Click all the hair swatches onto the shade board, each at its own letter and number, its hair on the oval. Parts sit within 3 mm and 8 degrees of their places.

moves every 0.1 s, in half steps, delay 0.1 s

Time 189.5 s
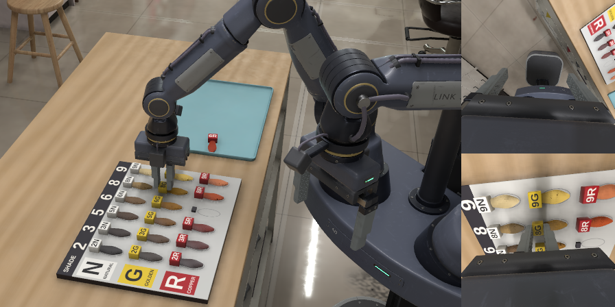C536 R473721514500600500598500481019e529606515 L544652413500600500441500581110e622596425

hold
hold
hold
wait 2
R503488499500500500504
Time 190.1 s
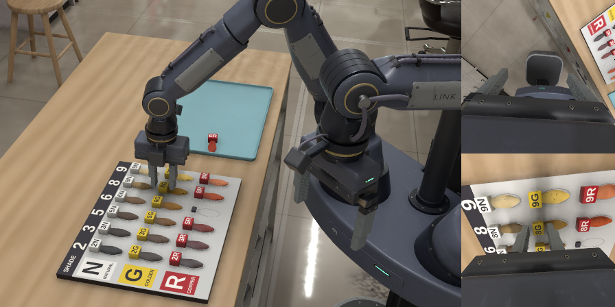C536 R473721514500600500598500481032e529606515 L545652413500600500441500581110e622596425

R504476501
R508470509500498500500
R512472521
R522476541500496500500
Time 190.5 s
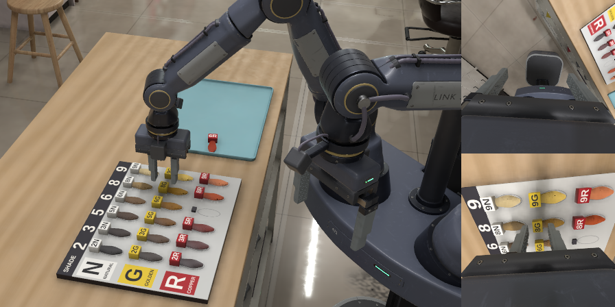C536 R475716516500600500598500482036e532604518 L545652413500600500441500581110e622596425

R530476561500494500500
R540480581500492500500
R551484599500492500500
R556490609500490500500
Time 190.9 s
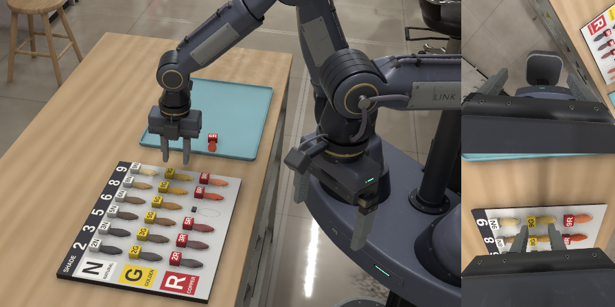C536 R483711533500600499599500487036e540599530 L545652413500600500441500581110e622596425

R556498609503490499500
R556506609503490499500
R556514605500490500500
R548516590500492500500
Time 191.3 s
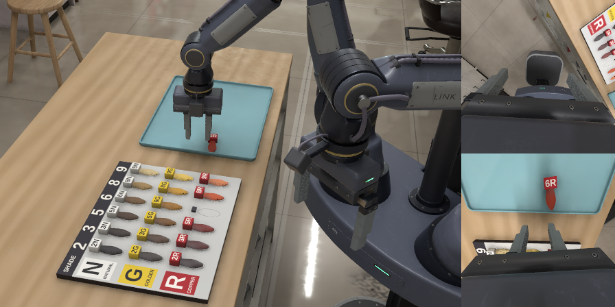C536 R494713556500600499600500495036e547597544 L544652413500600500441500581110e622596425

R537514572502494501500
R526512549
R516508528500498500500
R508504513
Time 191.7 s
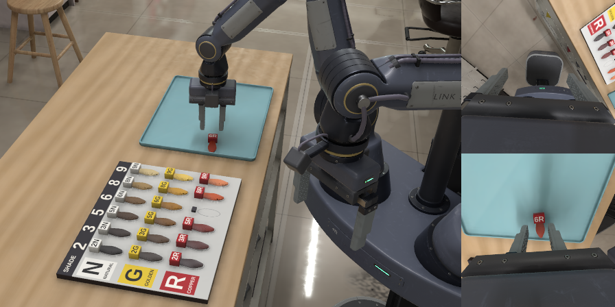C536 R500716567500600500600500498036e547597547 L544652413500600500441500581110e622596425

hold
R502498501
hold
R502500501
R502514501
